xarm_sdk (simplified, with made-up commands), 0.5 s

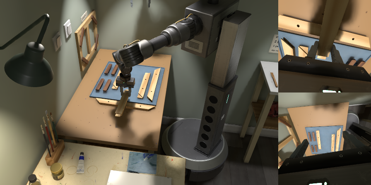R 570 31 452, 0 0 -100, -79 -61 0, 110. L 304 505 77, 0 -1 -100, 88 47 0, 39. Base. Camera -615 1512 1163, 49 -61 -62, -78 -63 1
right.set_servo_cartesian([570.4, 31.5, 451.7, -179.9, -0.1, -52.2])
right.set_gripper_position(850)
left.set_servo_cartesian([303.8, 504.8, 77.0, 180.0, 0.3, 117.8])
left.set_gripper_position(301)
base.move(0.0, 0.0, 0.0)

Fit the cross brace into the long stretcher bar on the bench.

right.set_servo_cartesian([570.5, 31.1, 451.6, -179.9, -0.1, -52.2])
left.set_servo_cartesian([261.3, 596.2, 41.0, 180.0, -0.1, 117.3])
left.set_gripper_position(228)
